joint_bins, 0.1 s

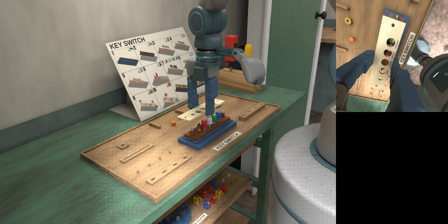R joints -12 24 129 1 27 -102, 426 83 104, -1 0 -100, -92 -40 1, 43. Torso joints 219. Camera -243 485 442, 85 -35 -40, -41 -91 -6

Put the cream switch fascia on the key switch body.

131 131 128 129 125 125 94 128
